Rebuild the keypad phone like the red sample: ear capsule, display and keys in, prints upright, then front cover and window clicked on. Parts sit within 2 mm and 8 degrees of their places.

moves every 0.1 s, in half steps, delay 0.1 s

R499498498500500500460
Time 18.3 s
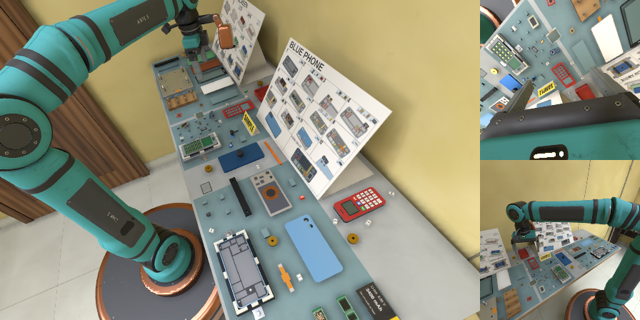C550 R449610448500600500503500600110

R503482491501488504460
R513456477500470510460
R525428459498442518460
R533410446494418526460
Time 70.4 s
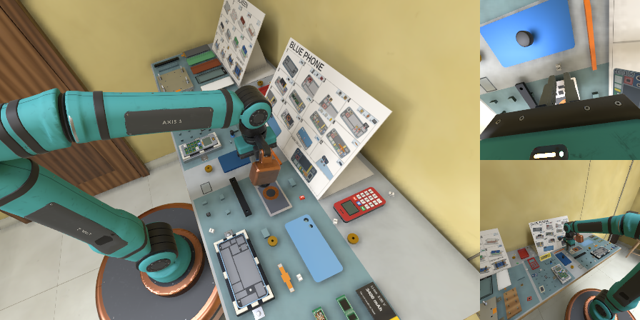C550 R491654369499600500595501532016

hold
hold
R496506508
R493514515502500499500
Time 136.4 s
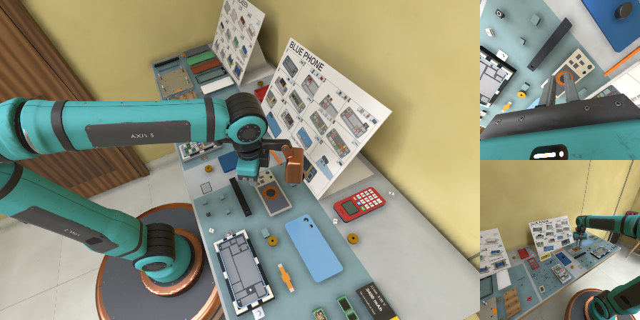C550 R491641345499600501523499597017

R631500408
R638500418496502498500
R645502435
R648508447
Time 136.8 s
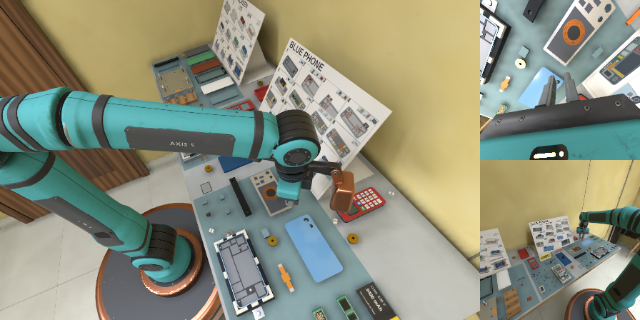C550 R514641328499600501529499596017

R643530461
R624554469
R580570482
R539568490
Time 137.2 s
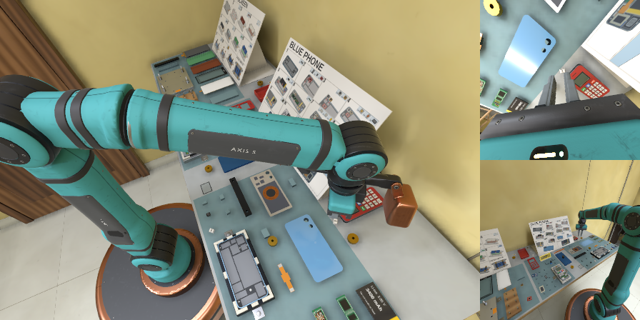C550 R539646320500600500529500596017

R509544499
hold
hold
R500498500
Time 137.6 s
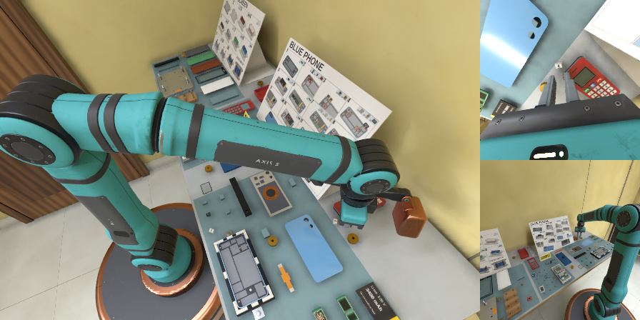C550 R544655319500600500529500596017

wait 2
R498496501501498497500
R498484501496492483500
R500470500492482467500
R511464498489472445500
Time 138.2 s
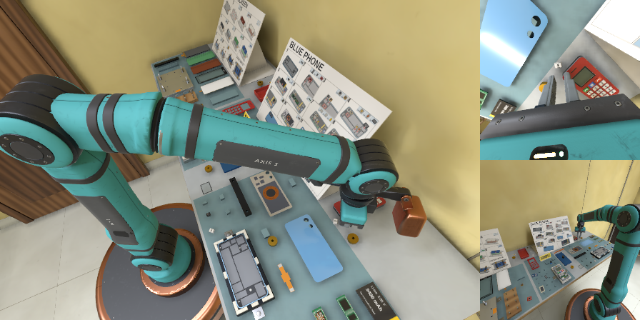C550 R544655319503600499527500596017

R524468493487464431500
R532480493489468435500
R532488493494474448500
R522496497499486470500
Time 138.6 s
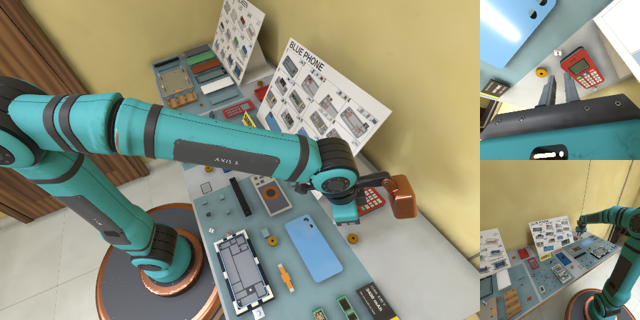C550 R547649318538593497509500600017

R511498498
hold
hold
R485504503500508514500
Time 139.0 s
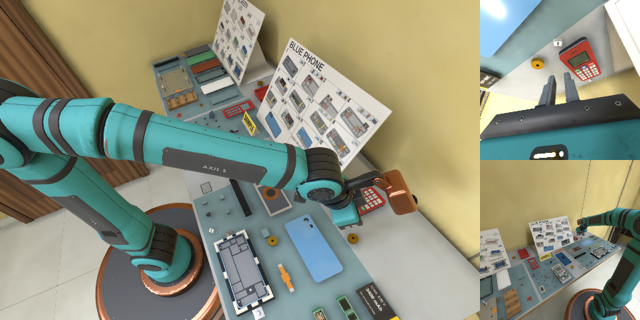C550 R550649318550587499503500600017

R471510508503518532500
R453520513507530556500
R442524515511538570500
R445522516512536567500
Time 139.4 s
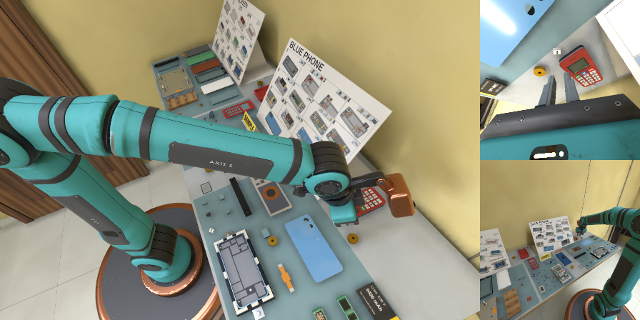C550 R545651319530595496514499599017

R457516512512528553500
R474508508507516532500
hold
hold
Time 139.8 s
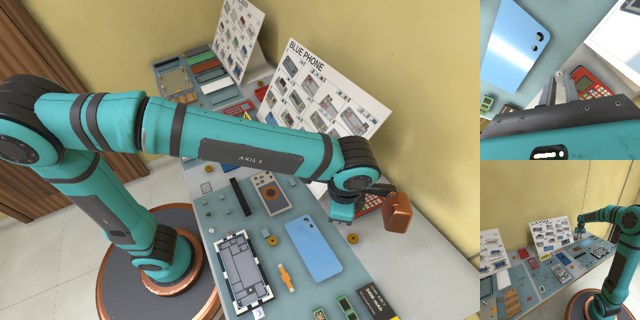C550 R539654321501600500530500595017

hold
hold
R497508499
R497520499502498499500
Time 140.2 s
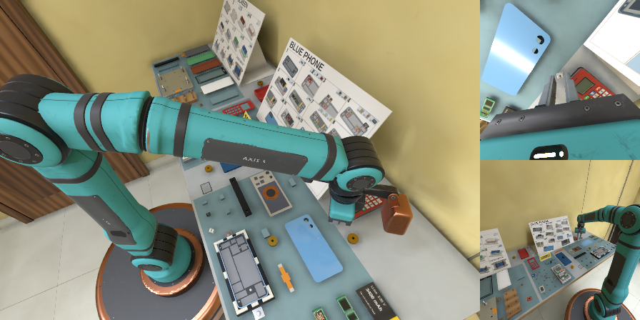C550 R538655321500600500530500595017

R497526499
R497522499
R500512500
hold
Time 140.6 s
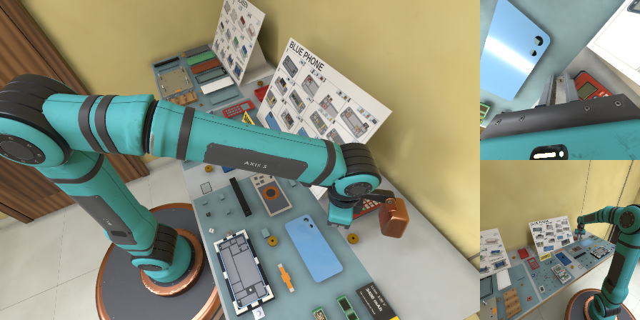C550 R538659321500600501529499596017

hold
R497496499500500500497
hold
R497498499500500500497
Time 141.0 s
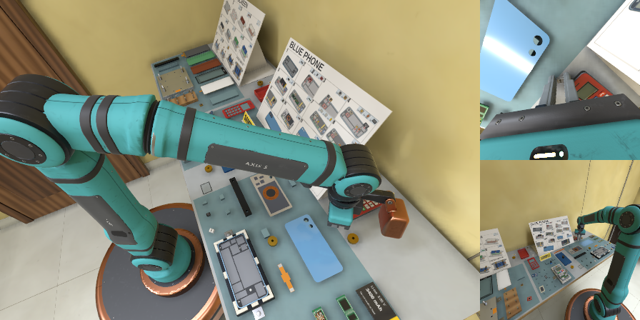C550 R538659321500600501529499596014

R498498501500500500497
R498498501500500500497
hold
R499498498499500498497
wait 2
R498498501
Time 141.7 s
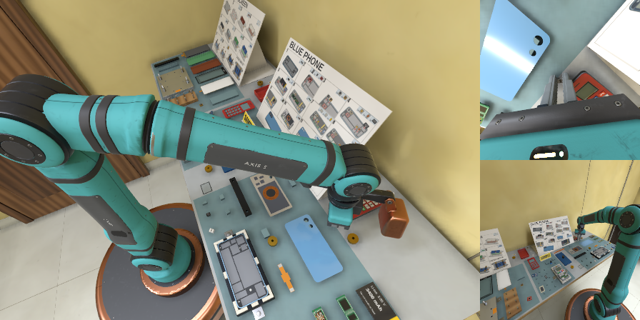C550 R538659321501600500529500596012

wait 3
R497468499
R492436498500498500500
R465406488500484500500
R429404474500466500500
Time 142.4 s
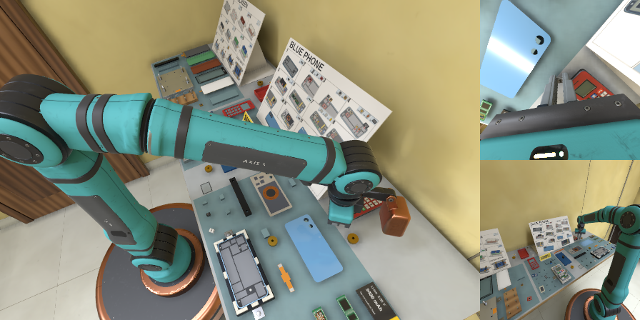C550 R538653321501600500529500596012

R391428458500442500500
R367460450500424500500
R353486458498406501500
R347496474498394501500
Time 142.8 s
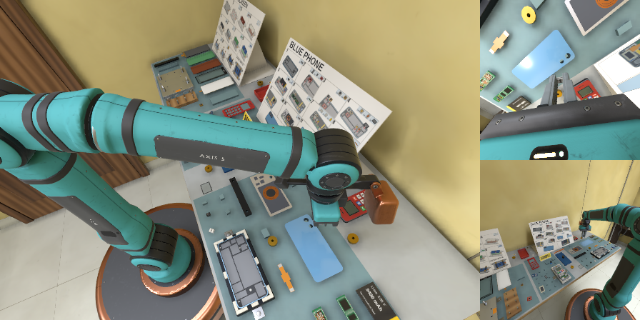C550 R522642315501600500500500600012

R350498503498388501500
R360500533500384500500
R375498559500384500500
R388498577501382502500
